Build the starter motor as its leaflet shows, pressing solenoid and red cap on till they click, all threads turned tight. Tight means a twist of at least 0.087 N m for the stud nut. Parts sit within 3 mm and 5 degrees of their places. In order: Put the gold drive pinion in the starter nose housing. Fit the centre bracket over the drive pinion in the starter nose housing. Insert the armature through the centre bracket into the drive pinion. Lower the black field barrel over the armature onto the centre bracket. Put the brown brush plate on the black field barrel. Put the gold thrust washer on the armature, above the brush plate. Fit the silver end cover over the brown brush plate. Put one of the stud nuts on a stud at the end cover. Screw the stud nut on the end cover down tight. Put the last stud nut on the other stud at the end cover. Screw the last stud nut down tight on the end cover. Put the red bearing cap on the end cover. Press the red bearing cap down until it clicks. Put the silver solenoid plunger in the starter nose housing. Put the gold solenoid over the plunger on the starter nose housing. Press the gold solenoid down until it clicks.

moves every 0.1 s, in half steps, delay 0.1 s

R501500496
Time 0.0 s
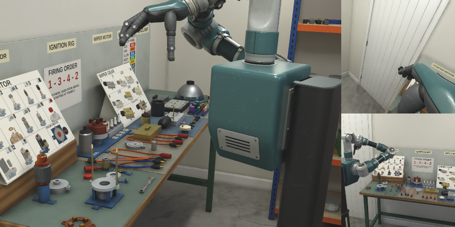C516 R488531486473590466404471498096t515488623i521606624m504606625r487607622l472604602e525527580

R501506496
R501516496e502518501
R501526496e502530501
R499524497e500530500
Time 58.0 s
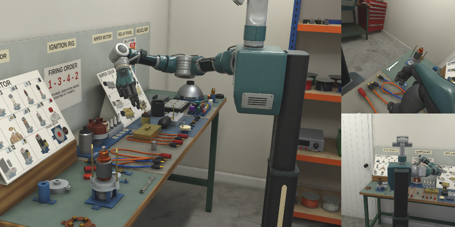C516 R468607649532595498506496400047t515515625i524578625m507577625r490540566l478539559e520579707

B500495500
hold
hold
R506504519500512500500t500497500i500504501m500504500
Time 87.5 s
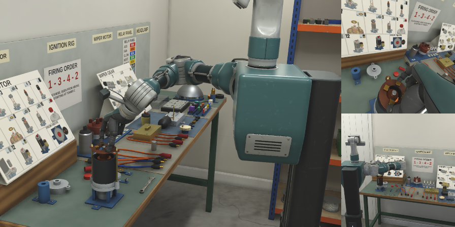C516 R452617548471595485453500588037t515511625i515581626m507545563r490542556l478541551e511566608

R501510498
R502510497
R502510497
R504510498
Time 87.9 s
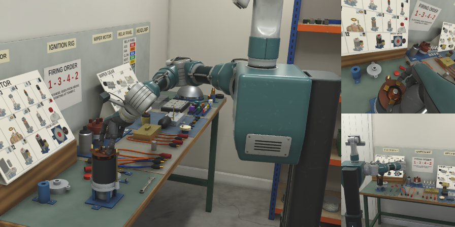C516 R452619548471595485453500588037t515511625i515581626m507545563r490542556l478541551e511567608

R503510499t501515499r500501499
R501510498
R501510498e500498500
hold
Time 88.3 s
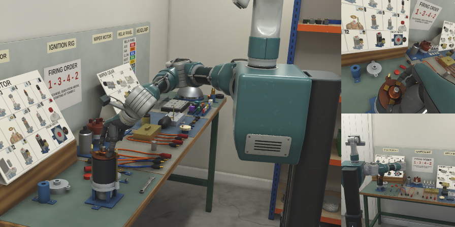C516 R452621548471595485453500588037t515511625i515581626m507545563r490543556l478541551e511567608

R502498497
hold
hold
hold
hold
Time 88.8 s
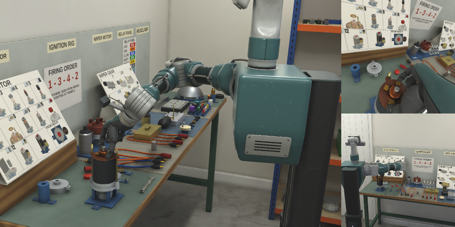C516 R452622548471595485453500588037t515511625i515581626m507545563r490543556l478541551e511567608

hold
Rt501514498i501485498
Rt500506500i500493500
Rt500499500i500501500
hold
R503500499t500498500i500502500
Rt500498500i500503500
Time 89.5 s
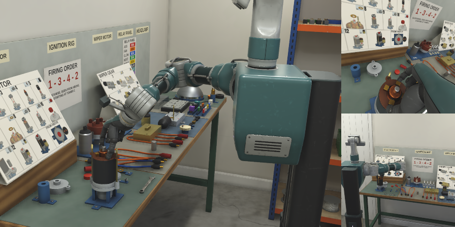C516 R452621548471595485453500588039t515509625i515582626m507545563r490543556l478541551e511567608

Rt500496500i500504500
Rt500492500i500508500m500499505r500498504l500499502
Rt499492500m500498507r500499504l500498505
Rt500496500m500498508r500498507l500499504
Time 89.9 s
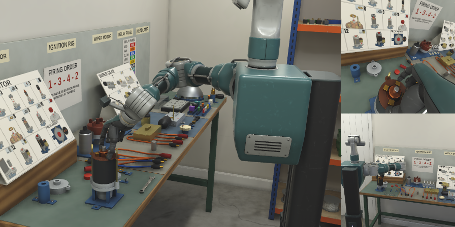C516 R452622548471595485453500588048t515503625i515589626m507544566r490542558l478541552e511567608

Rt500501500i500501500m500500506
R502490497m500501504r500500504l500500502
R502480497r500500502
R502474497r500500502
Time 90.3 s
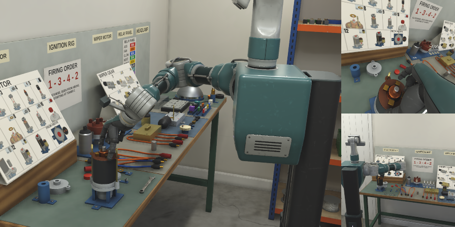C516 R452621548471595485453500588050t515502625i515591626m507543573r490541564l478540556e511566608

R501476498m500500501l501500502
R501484498r500500502
Rr500500501
R502498497l500499501
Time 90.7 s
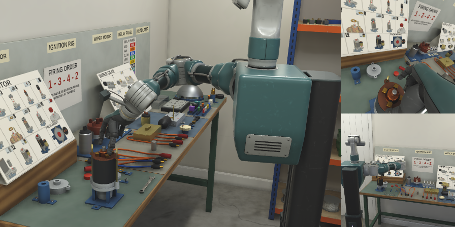C516 R452617548471595485453500588050t515503625i515591626m507544574r490540566l479540559e511565609

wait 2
Rt500499500i500501500
Rt500496500i500505500
Rt500490499i500510499
Rt500487498i500512498
Rt500489498i500509498
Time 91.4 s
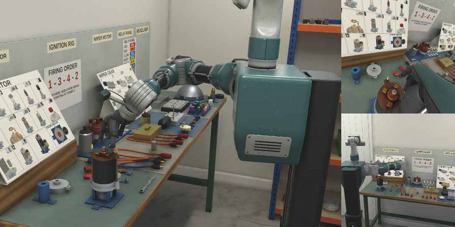C516 R452617548471595485453500588064t515494624i515601625m507544574r490540566l478539559e511565609

Rt500494499
hold
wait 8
R502476501500496500500t500508502i500492502
R503454507501490498500t500513502i500486502
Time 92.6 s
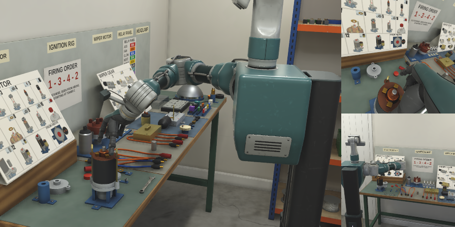C516 R452616548471595485453500588071t515488623i515605624m507544574r490540566l478539559e512565609

R505456521504474498500t500515500i500484497
R507474536505456496500t500511496i500488493
R509496547505446496500t500509491i500490486
R508512549506444495500t500511484i501489486
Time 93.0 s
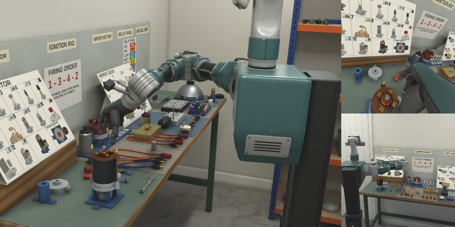C516 R453609554477596482434499575044t515505622i515585620m507544574r490540566l478539559e526561617

R509524547508442496500t500510486i501490490
R507526546508440496500t501511491i501497496
R509526547507440497500t500504497i500498499
R509526547507442497500t500503499i500498500
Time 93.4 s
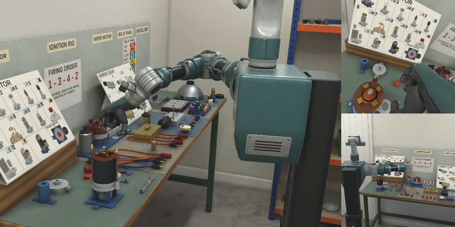C516 R455614564489597480409498541026t516518607i516575608m507544574r490540566l478539559e544562624

R509526547508442498500t500500499i500498499
R507524546510440500500t501503499i501496499m500500498r500500498l500500499
R507524546509440501500t500499500i500499500m499500500r499500500l501500500
R510526546509442501500t500502500i500497500m500500499r500500499
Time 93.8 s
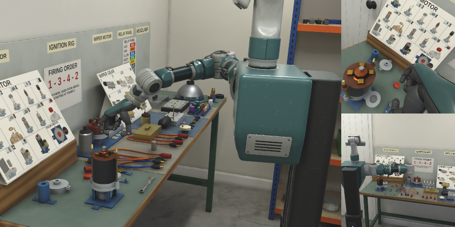C516 R456620575499599484400498499022t517520606i517572607m507544573r490540565l478539559e554562625

R512526547509442501500t500501500i500501500m500500501r500500501l500500501
R510526546509440504500i500499500e503498502
R510526546509440504500i500502500e496498499
R511524544508440506500e488502499
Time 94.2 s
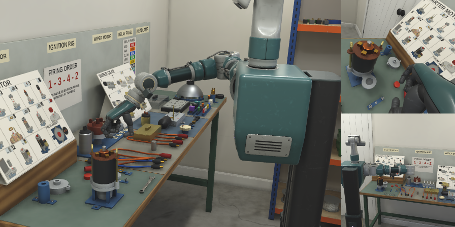C516 R458626586503600491409499458021t516522606i517571607m506543574r490540566l478539560e555561625

R514526543507440505500
R513530545508440506500
R511546544508440506500
R512564540505446506500
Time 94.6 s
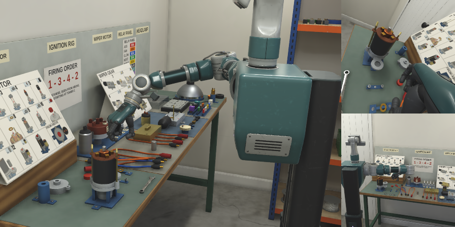C516 R460633597502600497434500424022t516522606i517573607m506544574r490540566l478539560e551563625

R509580526504462505500
R505588513503480502500
R503574502
R501550498e477512494
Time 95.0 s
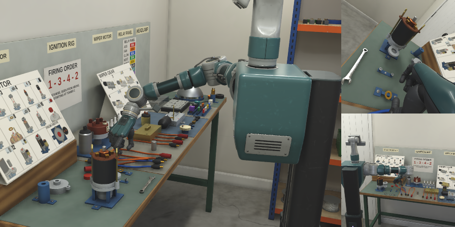C516 R461650602501600500454500411022t516522606i517573607m506544574r490540566l478539560e544569623

R501524498e488504496
hold
hold
hold
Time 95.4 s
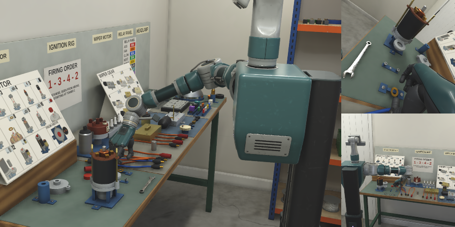C516 R461655602501600500454500411022t516522606i517573607m506544574r490540566l478539560e543570623

hold
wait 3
R488516492
R478534490
R478544490500498500500
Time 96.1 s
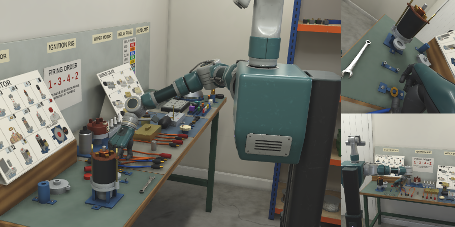C516 R459658601501600500454500411022t516522606i517573607m506544574r490540566l478539560e539572621

R487540494
R498524496
R501506498502500501500
hold
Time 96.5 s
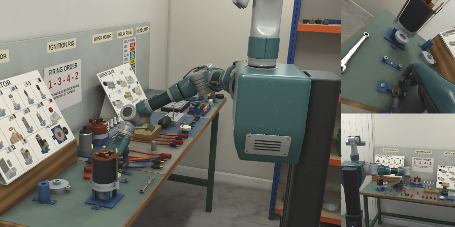C516 R457664600501600500455500411022t516522606i517573607m506544574r490540566l478539560e536575620

hold
R502498497t500502500i500498500
Rt500505500i500495500
hold
Rt501503500i501496500
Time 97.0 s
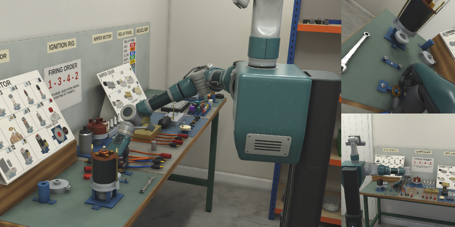C516 R457664600500600500455500411017t516524606i517570607m506544574r490540566l478539560e536575620

Ri501496500
Rt501501500i501496500
Rt500502500i500496500
Rt500503500i500496500
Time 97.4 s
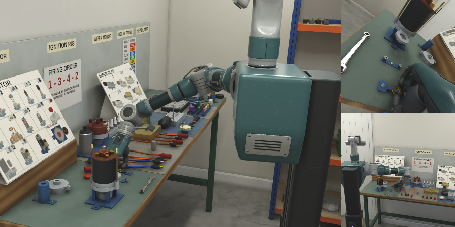C516 R457664600500600500455500411012t518527606i518565607m506544574r490540566l478539560e536575620

Rt500504500i500496500
Ri500496500
Rt500500499i500499500
Rt500502498i500497498m500500498r500500498l501501498
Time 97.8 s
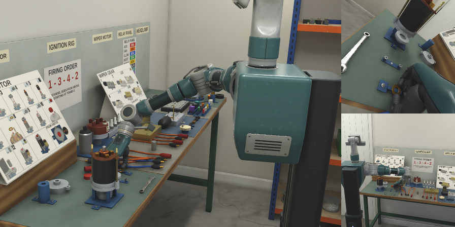C516 R457664600500600500455500411009t517529607i518562608m506543574r490540566l478539560e536575620

Rt500504498i501496498m500500497r500500497
Ri501496498m500500497l501500497
Rt500504498i501494497m500500497r500500497l501500497
Ri501494498m500500497r500500497
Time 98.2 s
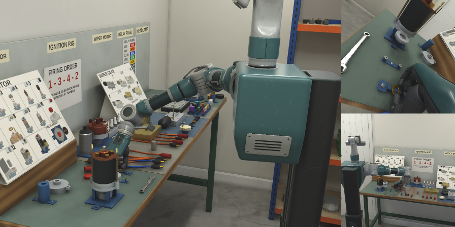C516 R457664600500600500455500411009t517529607i518563608m506544571r490540563l479539557e536575620

Rm500500497r500500497l500500498
R501496498m500500497r500500497l500500498
R501478498
R502454497i501494497m500500497r500501497l500501498
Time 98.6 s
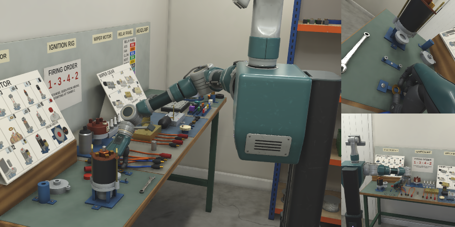C516 R457664600501600500455501411009t517530607i518563609m506544567r490540560l479540554e536574620

R502428497
R502414497m500500497l500501498
R500408493m500501498r499501498e520464509
R499408484e514464507
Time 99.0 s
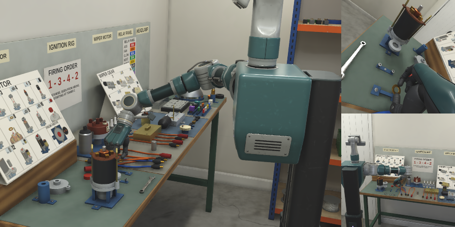C516 R457649600500600501455501411009t517530607i518563608m506544564r490541557l479541552e541568622

R497414466498498499500
R495422443498494499500r500502499l500501499
R491436418500492500500
R489450403500490500500
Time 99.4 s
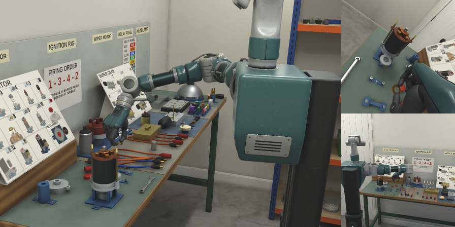C516 R455631592500600500457500410009t517530607i518563608m506545563r490543556l478541551e542563623

R488458394500490500500
R488462394500490500500
R489462393500490500500e453486487
R489460393500490500500
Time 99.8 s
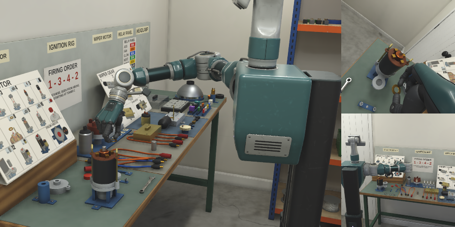C516 R453623571500600501463501407009t517530607i518563608m506545563r490543555l478542551e534561621

R488462397500492500500
R489468407498492499500
R492488434
R498508460499496502500
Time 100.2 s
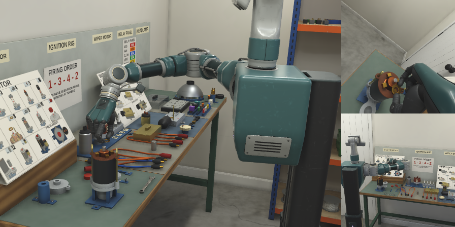C516 R450616551501600500469501405009t517530607i518563608m506545563r490543555l478542550e524559617

R502514482
hold
hold
hold
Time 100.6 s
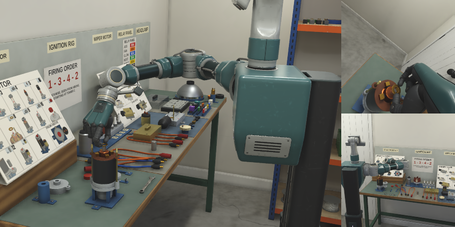C516 R450618547500600500470500405009t517530607i518563608m506545563r490543555l478542550e523560616

R501500498
R503504499
R503508499
R504510498
R504510498
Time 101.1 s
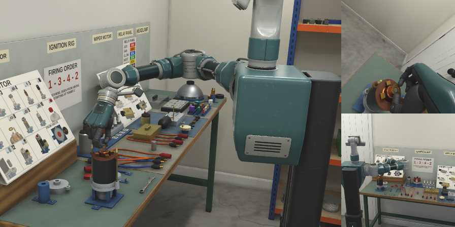C516 R450619548500600500470500405009t517530607i518563608m506545563r490543555l478542550e523561616

R502510497
R501512498
R501512498
R502510497e500498500
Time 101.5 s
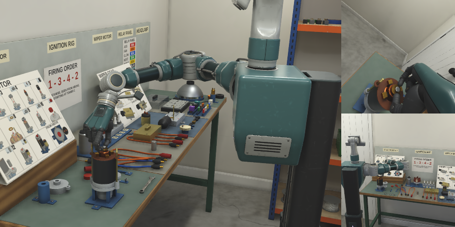C516 R450622548500600500470500404009t517530607i518563608m506545563r490543555l478542550e523562616

R502504497
hold
hold
hold
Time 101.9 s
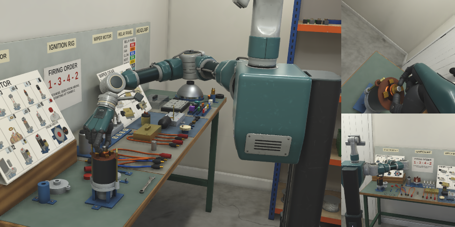C516 R450622548500600500470500405009t517530607i518563608m506545563r490543555l478542550e523561616

Rt500502499i500496498
Rt500501500i500499500
Rt500499500i500501500
Rt500498500i500502500
Rt500497500i500503500
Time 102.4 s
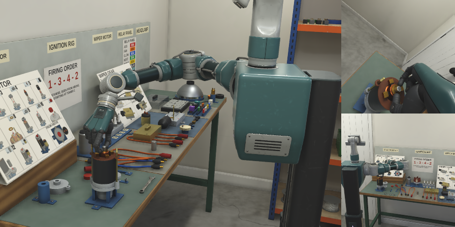C516 R450622548500600500470500405010t517529607i518563608m506545563r490543555l478542550e523561616

Rt499493500i499507500m500499504r500499502l500499501
Ri499508499m500498507r500498506l501498505
Rm500498507r500498504l500498504
Rm500500506r500498507l501499506
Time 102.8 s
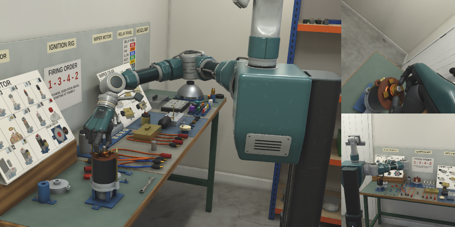C516 R450622548500600500470500405019t516522607i517571608m506543568r490542559l478540554e523561616

Rm500501504r500499505
R502492497m500501503r500499505l501500504
R502478497r500500502l500500502
R501466498
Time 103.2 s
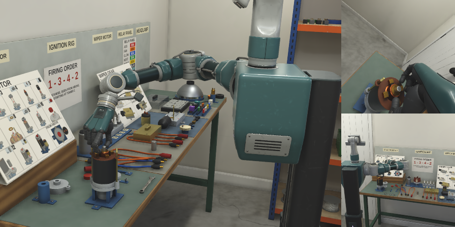C516 R450621548500600500470500404021t516522607i517573608m506543574r490540565l479539559e523561616

R501464498
R502470497
R502484497
hold
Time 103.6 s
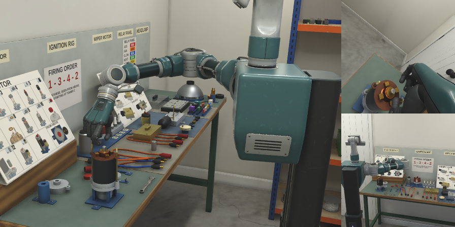C516 R450615548500600500470500405021t516522607i517573608m506543574r490540566l478539559e524559616

hold
hold
hold
R504500498
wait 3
Ri500500501
Rt501496506i500505508m499500508
Rt502486515i501517516m499507528
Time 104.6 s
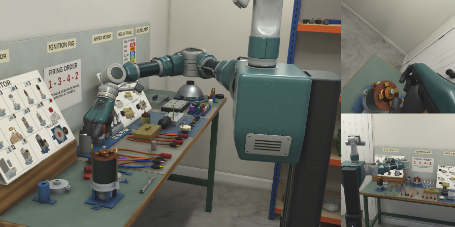C516 R451615548500600500470500405022t516522607i517573608m506543574r490540566l478539559e524559616

Rt502474516i503527515m499533546
Rt499472509i504526507m501557540
Rt497480502i505513501m502549521
Ri504504499m500532504
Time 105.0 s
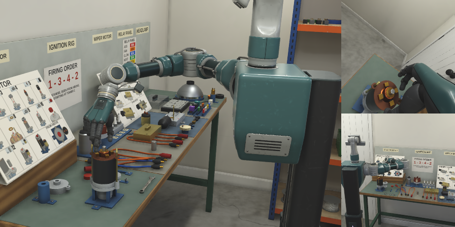C516 R451615548500600500470500405086t517493624i520604625m506585625r490540566l478539559e524559616

Rm500514500
hold
R498496499t500503501i501500500m500498500
R489488505502498501500i501502499
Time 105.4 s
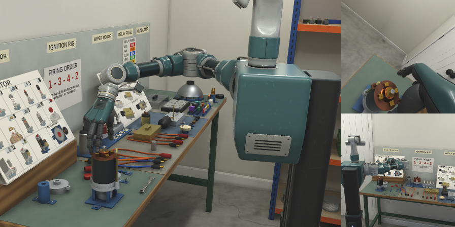C516 R451615548500600500470500405096t515488623i523601626m506606626r490540566l478539559e524559616

R475494512502496504500m500497500
R455526523503492509500i500503499
R441558532504490512500i500502499e468522483
R436572536503488514500i500504499
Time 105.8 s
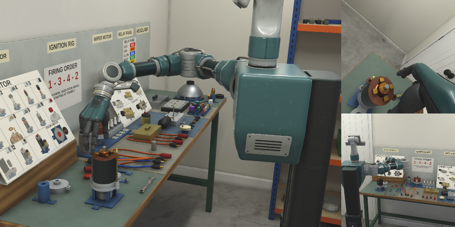C516 R443618552496600501474500403095t515491624i524600626m506602625r490540566l478539559e519561614

R435570538503488514500
R438570537503488514500i500503499
R436570536505488513500
R440568534505490513500
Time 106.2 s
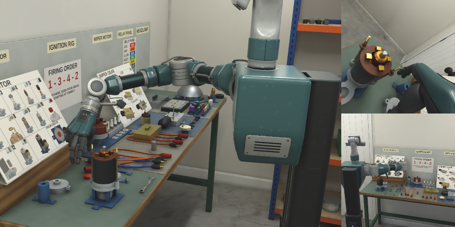C516 R429633560487599502483500401096t515491624i524602625m506602625r490540566l478539559e511570608

R446558529504490512500
R463544523503492509500e469526467
R477526513503496507500
R491510506
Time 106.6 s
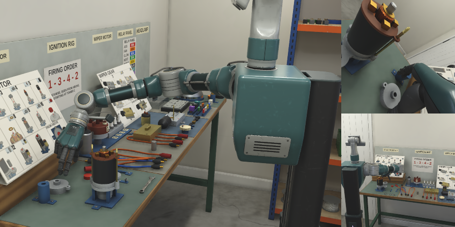C516 R418645566480598503489501401096t515491624i523602625m506602625r490540566l478539559e505575602

hold
hold
hold
hold
hold
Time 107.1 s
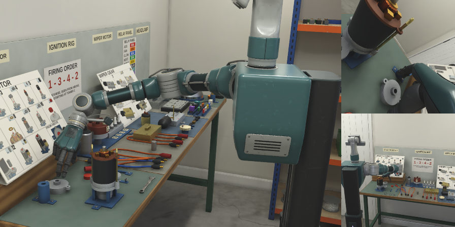C516 R417646566479598503489501401096t515491624i523602625m506602625r490540566l478539559e505576601

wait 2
R488508489
R473518479499500502500
R465532473
R465538476
